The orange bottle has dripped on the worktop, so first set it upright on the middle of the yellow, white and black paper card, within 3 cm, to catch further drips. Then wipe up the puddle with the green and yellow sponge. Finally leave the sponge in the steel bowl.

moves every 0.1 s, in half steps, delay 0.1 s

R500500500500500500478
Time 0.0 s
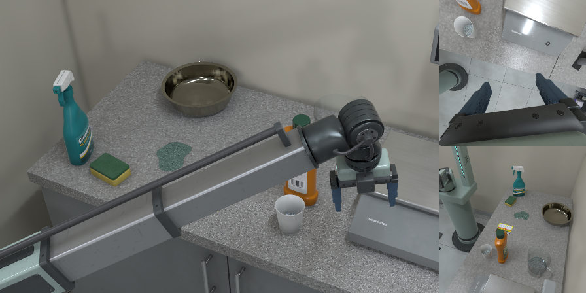C542 R558769502511599510599489496094e529722492

R495496515502506500500
R485490542508514500500
R472482572513522499500
R463476592516530500500
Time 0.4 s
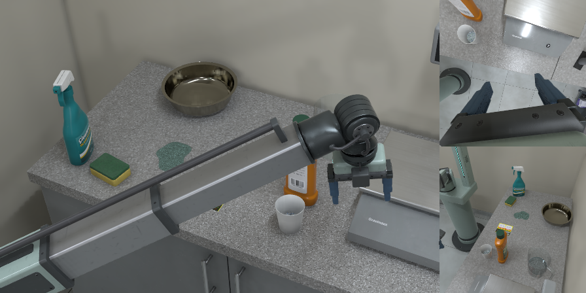C542 R556768507512598513599490489085e527721495

R458476605518532500500
R458480607518532500500
R457486611518530500500
R457490609516530500500
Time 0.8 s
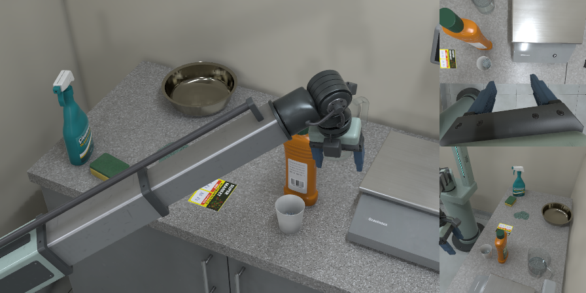C542 R548763528516596522594492466072e517718508

R457496609516528500500
R457500609515526499500
R458504605513524499500
R457508609513522499500
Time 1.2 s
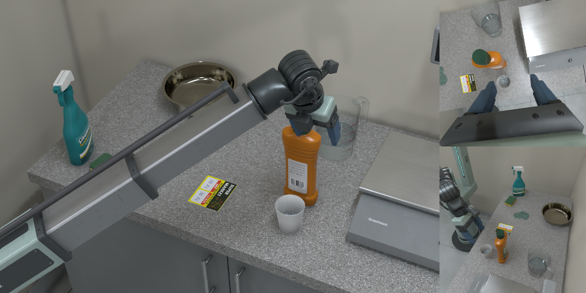C542 R539763551522593528585496448072e506719525

R463512594513518499500
R471512573508514500500
R482508545506508501500
hold
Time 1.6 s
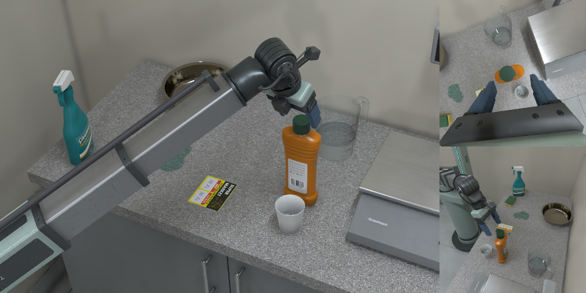C542 R532765568526591531578499438072e497722540

R500500502
hold
R500500500
R502510502
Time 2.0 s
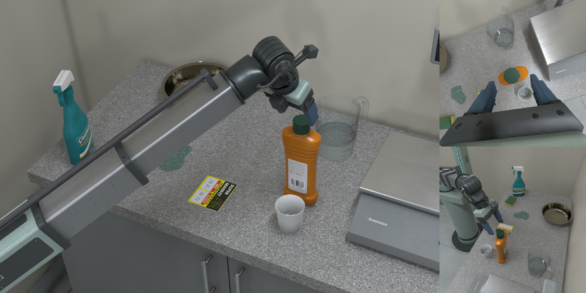C542 R531765570525591532578501437072e496723542

R506524510
R509538514
R511544517
R511542517
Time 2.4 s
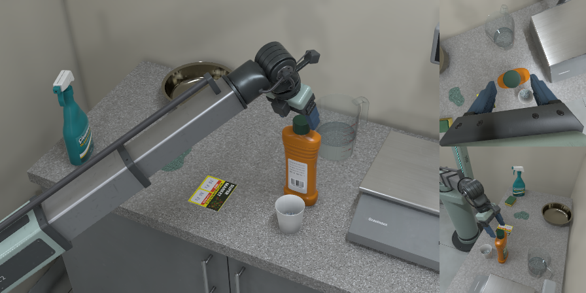C542 R533771572525591532578501437072e497727543

R509538514
R506526510
hold
hold
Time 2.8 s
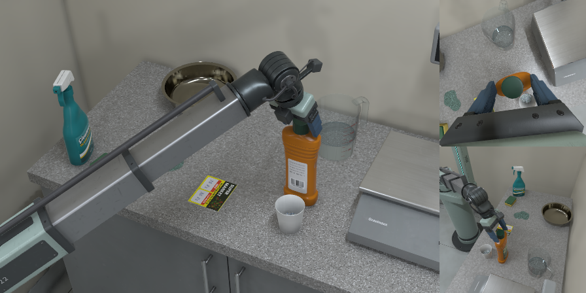C542 R534777574525591532578501438072e498733545

R500500500500500498460
R500500500500500500460
R500500500500500500460
hold
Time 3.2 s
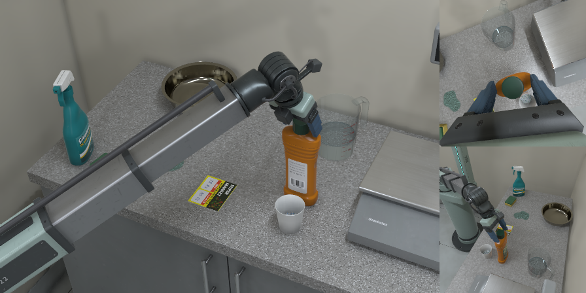C542 R534777574526591532578500438072e498734546

hold
R500500500500500500466
hold
hold
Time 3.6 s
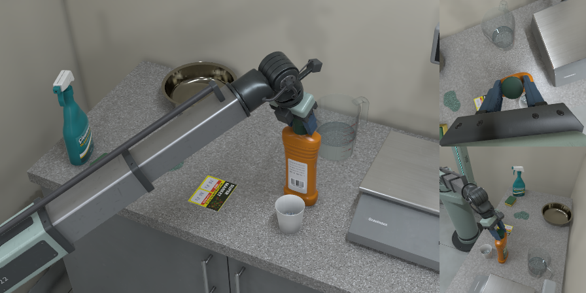C542 R534777574526591533578500438040e498734546

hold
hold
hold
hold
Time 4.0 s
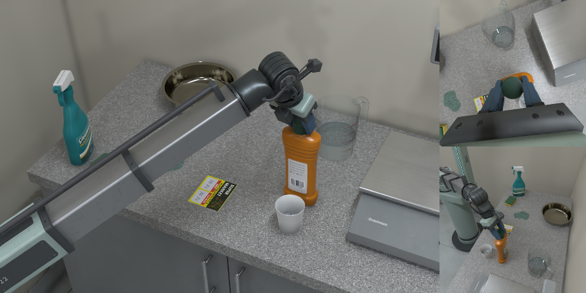C542 R534777574526591533578500437039e498734546

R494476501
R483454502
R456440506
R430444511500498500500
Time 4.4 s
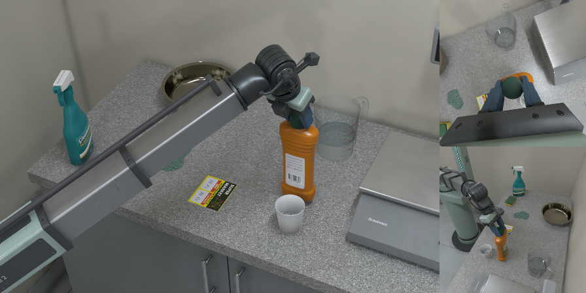C542 R532772575526591532578500438040e497730546

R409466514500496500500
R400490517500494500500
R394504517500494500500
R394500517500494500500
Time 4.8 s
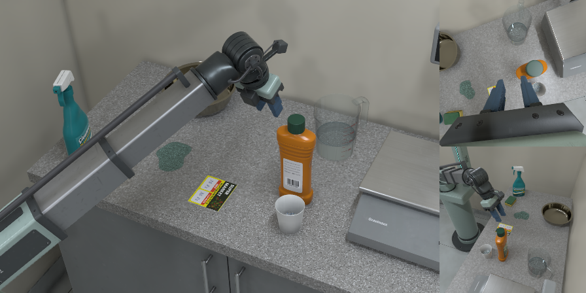C542 R513766578525591533580500440030e482724548

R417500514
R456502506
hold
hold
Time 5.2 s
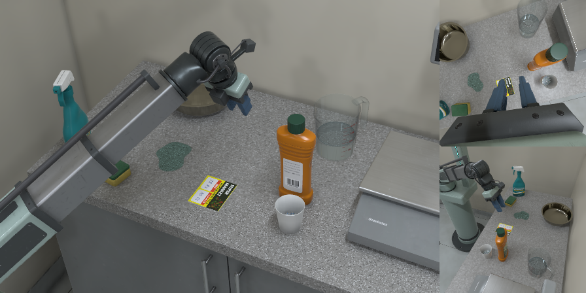C542 R499766580524591534581500442028e466725549

R520490494500500500540
R542480487500502500540
R568476478500502500540
R584480474500502500538
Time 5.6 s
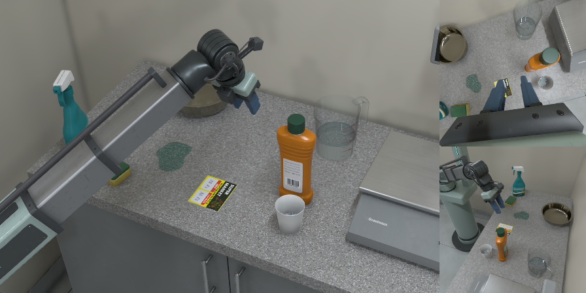C542 R505764578524591533581500441039e470723548

R593496470500504500500
R589512471
R571520477500502500500
R553520483500502500500
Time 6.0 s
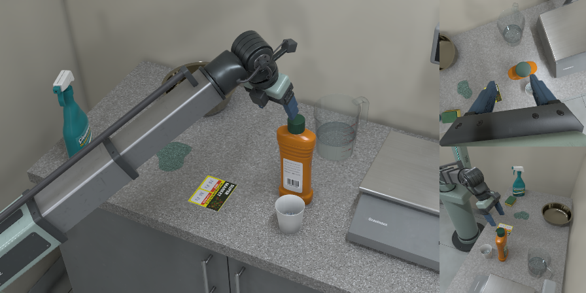C542 R523764572525591533580500439073e486721544

R526512492
hold
hold
R500500500
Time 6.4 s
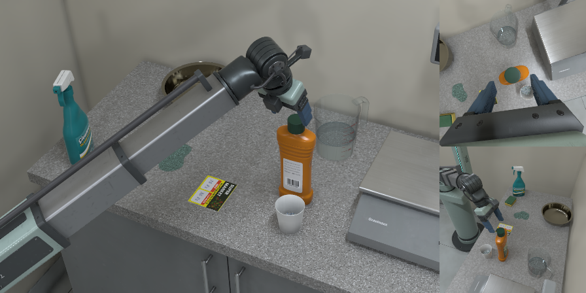C542 R528766571525591533579500439073e493723542

R500502500
R505514505
R510528510
R513540515
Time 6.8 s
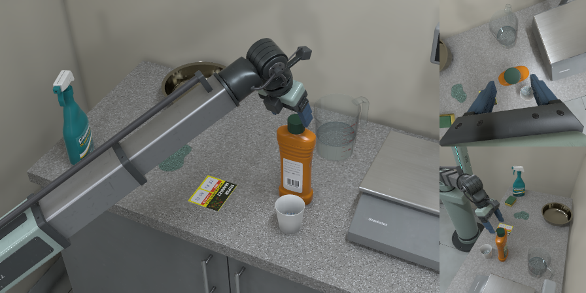C542 R529768571525591533579500439073e493724542

R513544515
R511538515
R510532512
R505518507
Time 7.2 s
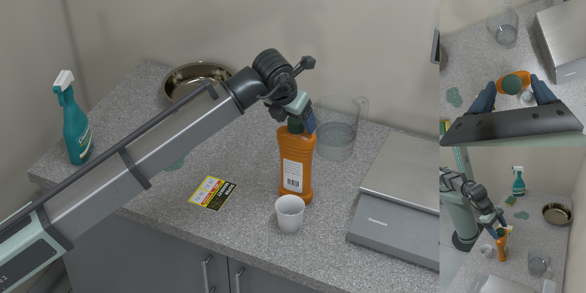C542 R531776574525591533579500439073e495732545

hold
hold
R502500500500500500460
R502500500500500500460
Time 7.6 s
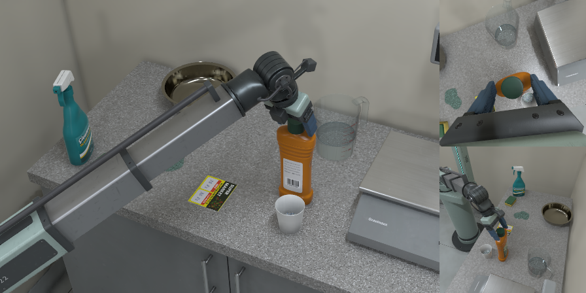C542 R531777575525591533579500439073e496734546

R500500500500500500460
hold
hold
R500500500500500500465
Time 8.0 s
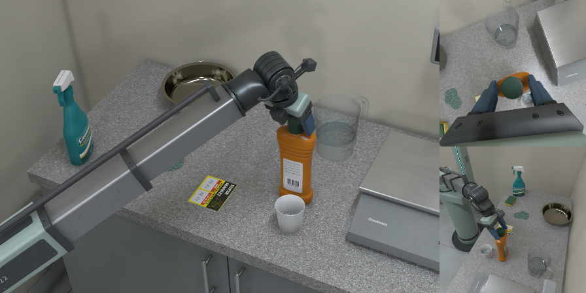C542 R532777575525591533579500439058e496734546

hold
hold
hold
hold
